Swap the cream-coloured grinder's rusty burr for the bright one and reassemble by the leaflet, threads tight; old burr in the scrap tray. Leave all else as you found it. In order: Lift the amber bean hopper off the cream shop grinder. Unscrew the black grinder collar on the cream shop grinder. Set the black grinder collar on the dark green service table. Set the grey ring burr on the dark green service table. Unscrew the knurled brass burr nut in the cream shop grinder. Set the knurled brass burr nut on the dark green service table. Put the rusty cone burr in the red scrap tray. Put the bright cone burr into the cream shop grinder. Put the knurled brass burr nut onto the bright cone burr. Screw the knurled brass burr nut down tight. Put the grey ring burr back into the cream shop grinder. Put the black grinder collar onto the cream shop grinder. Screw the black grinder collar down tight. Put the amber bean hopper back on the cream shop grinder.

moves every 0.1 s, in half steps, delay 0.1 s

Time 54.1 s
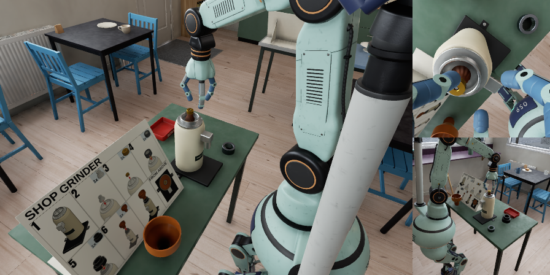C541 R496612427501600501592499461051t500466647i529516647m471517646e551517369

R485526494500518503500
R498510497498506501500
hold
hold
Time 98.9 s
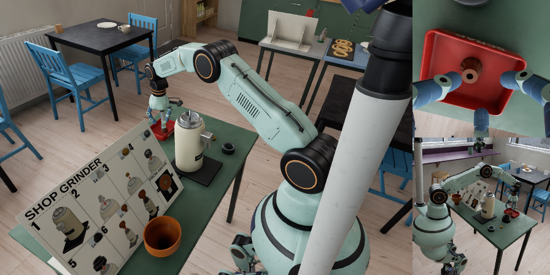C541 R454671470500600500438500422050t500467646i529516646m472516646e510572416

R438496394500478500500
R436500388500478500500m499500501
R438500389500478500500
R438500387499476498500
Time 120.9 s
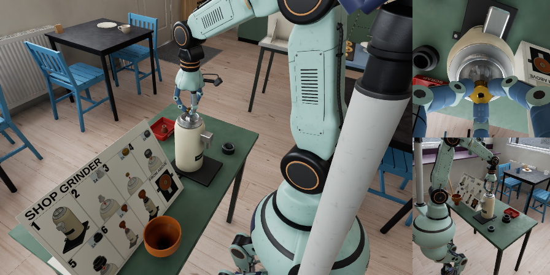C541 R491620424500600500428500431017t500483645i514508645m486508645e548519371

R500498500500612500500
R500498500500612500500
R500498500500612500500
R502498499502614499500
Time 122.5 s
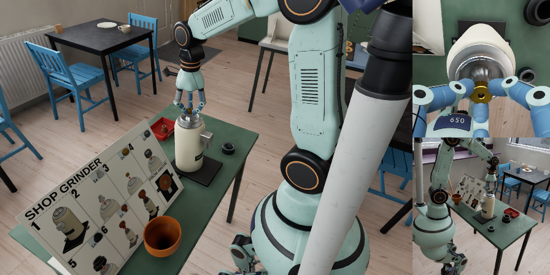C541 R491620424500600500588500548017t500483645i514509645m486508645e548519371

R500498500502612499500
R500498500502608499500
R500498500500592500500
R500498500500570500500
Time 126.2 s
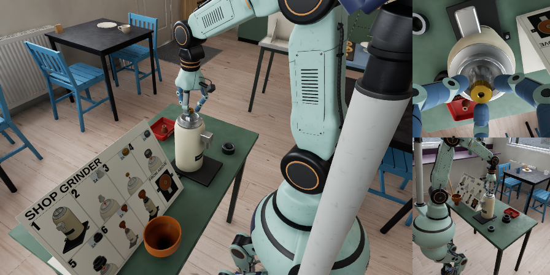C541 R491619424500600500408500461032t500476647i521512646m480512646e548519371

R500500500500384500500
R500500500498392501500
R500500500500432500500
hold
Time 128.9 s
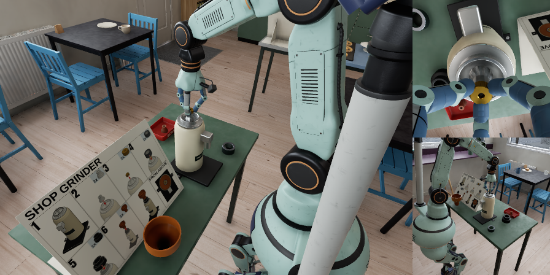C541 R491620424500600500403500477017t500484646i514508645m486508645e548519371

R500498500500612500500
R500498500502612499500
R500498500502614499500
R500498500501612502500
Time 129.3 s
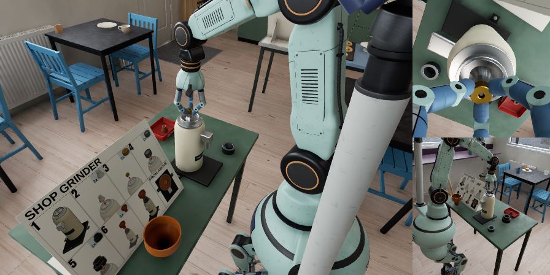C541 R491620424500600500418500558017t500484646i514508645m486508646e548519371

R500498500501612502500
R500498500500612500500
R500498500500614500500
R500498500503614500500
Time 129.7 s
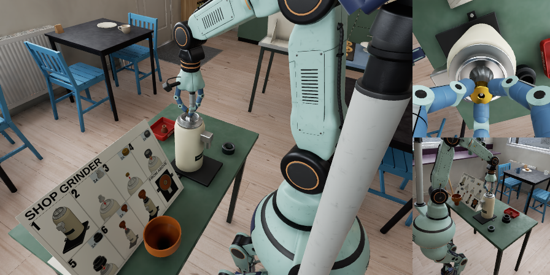C541 R491620424500600500489500599017t500484646i514508645m486508646e548519371

R500498500503612500500
R500498500500612500500
R500498500500612500500
R500498500502614499500
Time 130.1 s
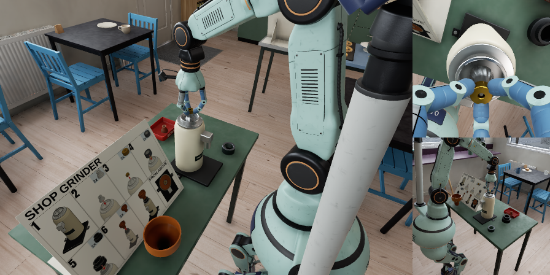C541 R491620424500600500568500574017t500484646i514508645m486508646e548519371

R500498500503612500500
R500498500503612500500
R500498500500610500500
R500498500500592500500
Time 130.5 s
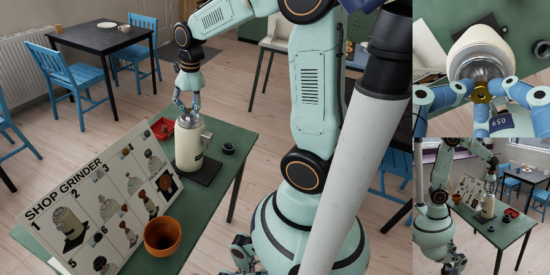C541 R491620424500600500600500497017t500484646i514508645m486508646e548519371

R500498500502570499500
R500498500502540499500
Rt500521488i475485483m526483481
Rt500516491i481489488m520486486
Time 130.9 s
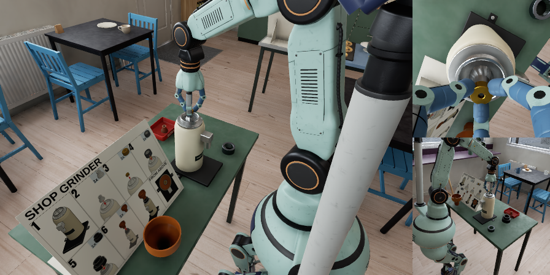C541 R491620424500600500585500447017t500484646i514509645m486508646e548519371

hold
hold
Rm521487486
hold
R500496500
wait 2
R500496500500498500500t500513494i485491492m516490491
R500496500500492500500t500504498i495497497m506496497
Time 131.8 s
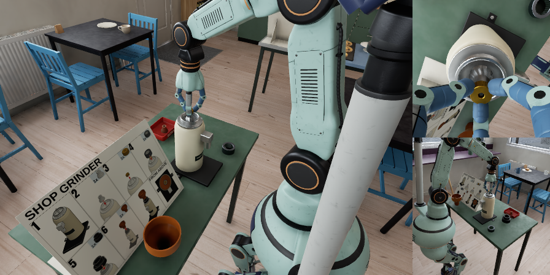C541 R491620424501600500585500447017t500483646i514509645m486508646e548519371

R500498500500472500500t500499500i501500500m499500500
R500498500498446501500t500497500i503501500m498502500
R500498500498418501500t500496500i504502500m497503500
R501500502500396500500
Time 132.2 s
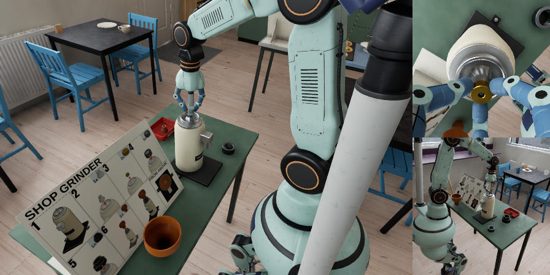C541 R491620424500600500594500467022t500481646i516510646m483508646e548519371

R500500500500386500500i501501500
R500500500500384500500t500498500i501500500m498501500
R500500500499384498500i502500500m498501500
R500500500499384498500t500498500m498501500
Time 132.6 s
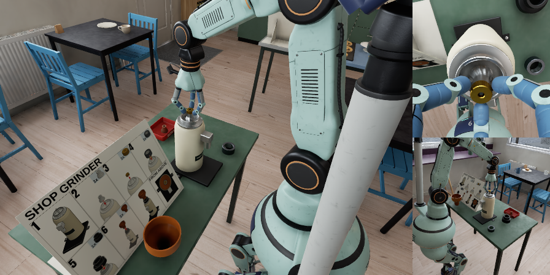C541 R491619424500600501588500547028t500478646i519511646m481511646e548519371

R500500500498384501500i502501501
R502500499498384501500t500499501
R500500500499386498500
R500500500499384498500
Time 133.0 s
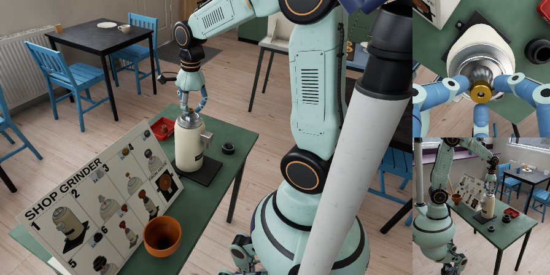C541 R491619424500600500521500598032t500476646i521512647m479512646e548518371

R500500500498384501500
R500500500498384501500
R500500500500386500500
R500500500499384498500
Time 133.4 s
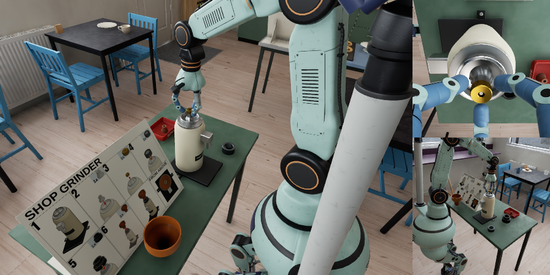C541 R491619424499600500438499578032t500476647i521512647m479512646e548518371

R500500500499384498500
R500500500500384500500
R500500500500386500500
R500500500499384498500
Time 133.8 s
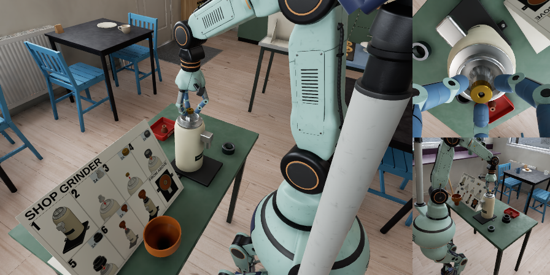C541 R491619424500600500400500502032t500476647i521512647m479512646e548518371

R500500500497384500500
R500500500498384501500
R500500500500384500500
R500500500500394500500
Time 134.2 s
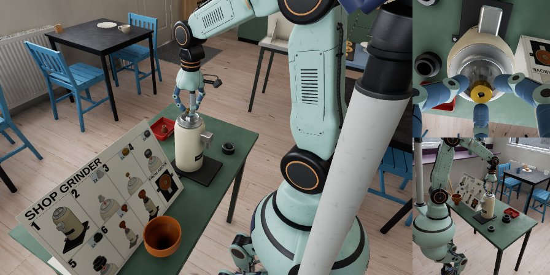C541 R491619424500600499435499424032t500476647i521512647m479512646e548519371

R500500500500434500500
R500500500500476500500
R500500500
hold
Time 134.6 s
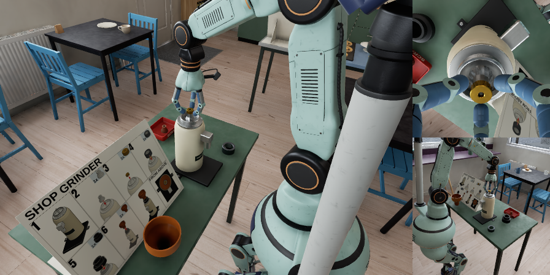C541 R491619424500600500480500402032t500476647i521512647m479512646e548519371

hold
hold
hold
R500502500
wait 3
R500500500500484500500t500506500i495497500m504498500
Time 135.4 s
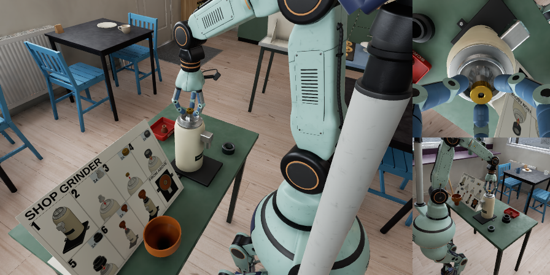C541 R491620424500600500480500402032t500476647i521512647m479512646e548519371

R500500500500470500500
R500498500500476500500t500506500i495497500m504498500
R500498500500490500500t500504500i495497500m504498500
R500500500500500500500t500501499m504498500
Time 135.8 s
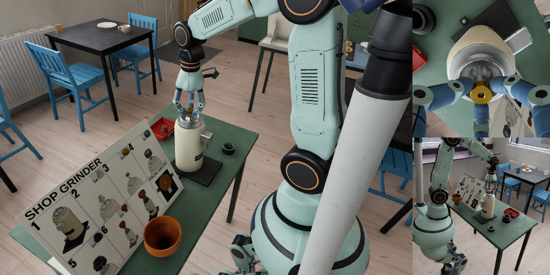C541 R491620424500600500495500400023t500481647i517510647m483510646e548519371

R500500500500510500500t500510495i488493493m511494494
R500500500500534500500t500520489i477487484m522487485
R500500500500562500500t500523487i473485480m526485481
R500500500500586500500t500524486i471484478m527484480
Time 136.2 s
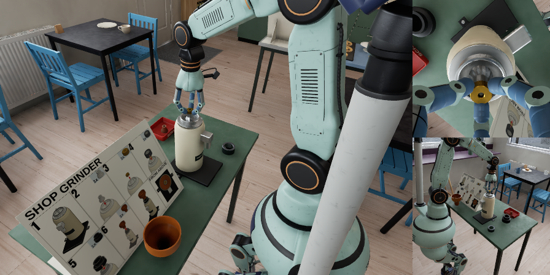C541 R491620424500600500484500401018t500483646i515508646m485509646e548519371

R500498500500602500500t500525485i471484477m528483479
R500498500502610499500i470483477
R500498500502614499500
R500498500501612502500
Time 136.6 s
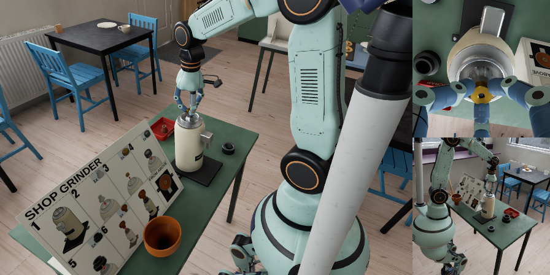C541 R491620424500600500422500437017t500484646i514508646m486509645e548519371

R500498500501612502500
R500498500500612500500
R500498500500612500500
R500498500502614499500
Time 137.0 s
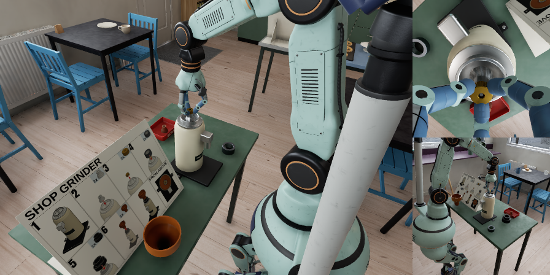C541 R491620424500600500402500517017t500484646i514508646m486509645e548519371

R500498500502614499500
R500498500500612500500
R500498500501612502500
R501498502503612500500
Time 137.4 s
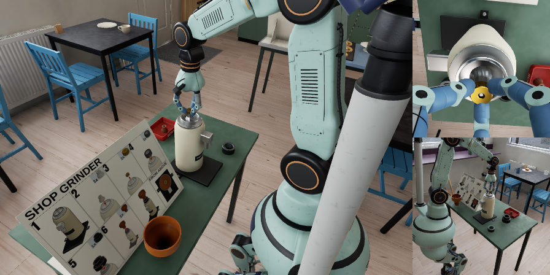C541 R491620424500600500449500586017t500484646i514508646m486509645e548519371

R500498500500612500500
R500500500500614500500
R501498502502614499500t500524486m528482478
R500498500502612499500
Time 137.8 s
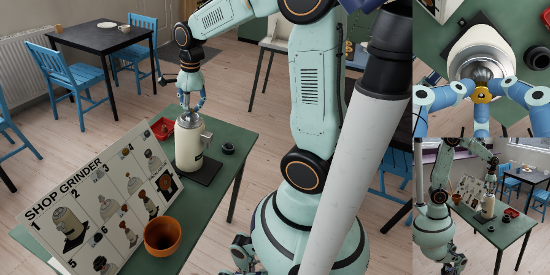C541 R491620424500600500531500595017t500484646i514508646m486509645e548519371

R500500500501612502500
R502498499501612502500
R502498499502612499500
R500500500502614499500
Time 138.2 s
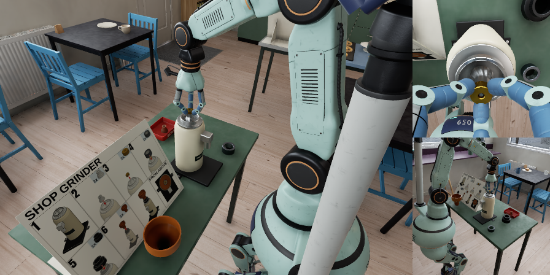C541 R491620424500600500592500540017t500484646i514508646m486508645e548519371

R500498500500610500500
R500498500500592500500
R500500500500570500500
R500498500500538500500
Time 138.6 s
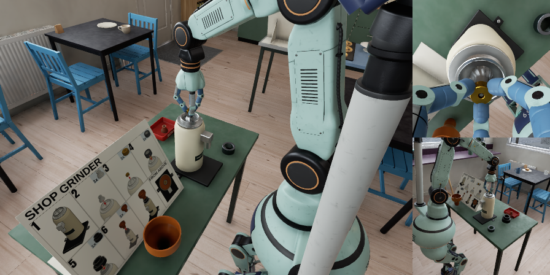C541 R491620424500600500593500463017t500484646i514508646m485508645e548519371

hold
R500500500502502499500
Rt500519490i476486484m522485485
R500498500500500500500t500517492i479488486m520487487
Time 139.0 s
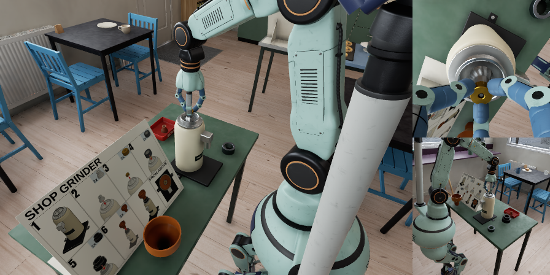C541 R491620424500600500585500448017t500484646i514508646m485508645e548519371

Rt500513494i483490490m515490491
R500500500500496500500t500505498i494496497m506496497
R500500500500490500500t500499500i501500500m500501500
R500500500500472500500t500497500i503501500m498502500
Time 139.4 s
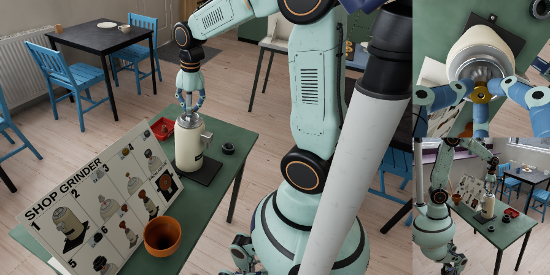C541 R491620424500600500586500448018t500483646i514508646m484508646e548519371

R500500500500448500500t500496500i504502500m497502500
R500500500499420498500t500494500i506503500m495503500
R500500500497400500500
R500500500498392501500i503502500m498502500
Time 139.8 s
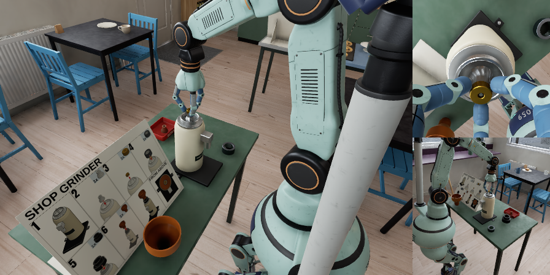C541 R491620424501600500599500485027t500478646i518511646m481511646e548519371

R500500500500388500500
R502500499500388500500
R500500500498388501500
R500500500498390501500
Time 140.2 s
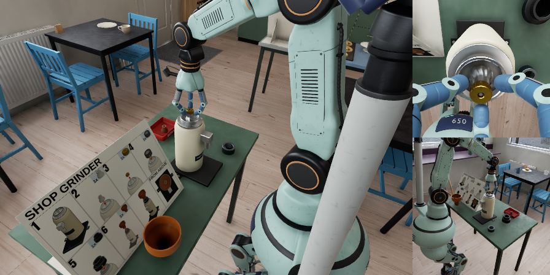C541 R491620424500600501578500563033t500475647i521512646m479512646e548519371

R500500500499390498500
R500500500499390498500
R500500500500390500500
R500500500498388501500
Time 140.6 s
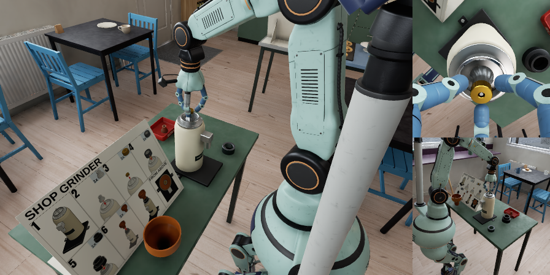C541 R491620424500600500505500600033t500475647i521513646m479512646e548519371

R500500500497388500500
R500500500500390500500
R500500500500390500500
R500500500500390500500
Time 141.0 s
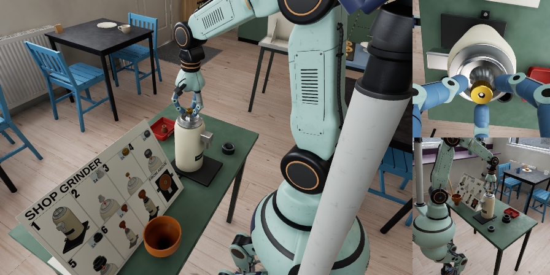C541 R491620424500600500429500570033t500475647i521513646m479512646e548519371

R500500500499388498500
R500500500499388498500
R500500500498388501500
R500500500498390501500
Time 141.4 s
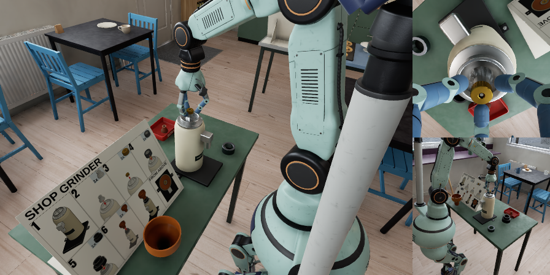C541 R491620424500600500400500494033t500475647i521513646m479512646e548519371

R500500500500388500500
R500500500500388500500
R500500500500390500500
R500500500500388500500
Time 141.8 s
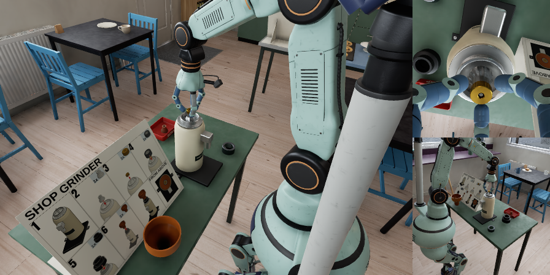C541 R491620424500600500438500422033t500475647i521513646m479512646e548519371

R500500500500388500500
R500500500499390498500
R500500500499396498500
R500500500500434500500
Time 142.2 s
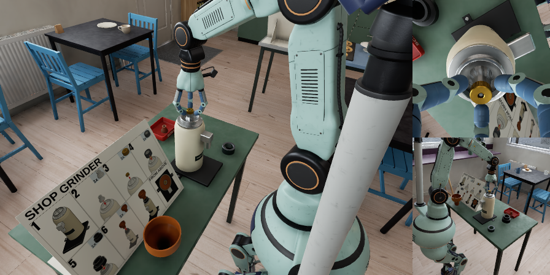C541 R491620424500600500517500401033t500475647i521513646m479512646e548519371

hold
hold
R500500500500500500500
hold
R500500500500498500500t500505500i496498500m504497500
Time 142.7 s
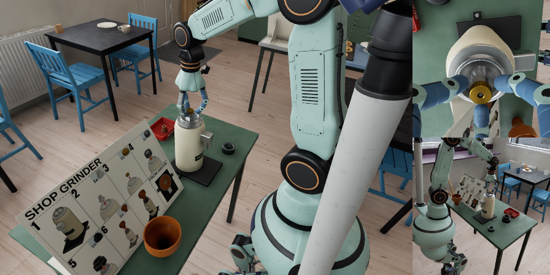C541 R491620424500600500545500411033t500475647i521513646m479512646e548519371

R498500501500484500500m507495500
R498500501498472501500t500505500i496498500m503498500
R500500500498478501500t500505500i496497500m504498500
Rt500504500i496497500m503498500
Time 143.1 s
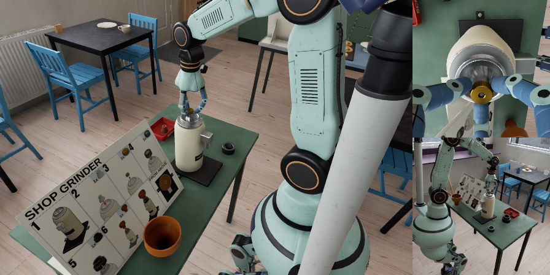C541 R491620424500600500555500416024t500480647i518511646m484509646e548519371

R500500500500502500500t500501500i500499500m501500500
R500500500502510499500t500508495i490494494m511494494
R500500500502534499500t500517491i479488487m521488487
R500500500500560500500t500522487i473485481m527484480
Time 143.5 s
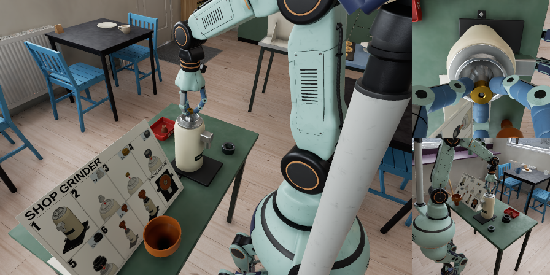C541 R491620424500600500555500416020t500483646i516509646m485509646e548519371

R500498500501586502500m526484481
R500498500501604502500
R500498500500612500500m525484482
R500498500500614500500
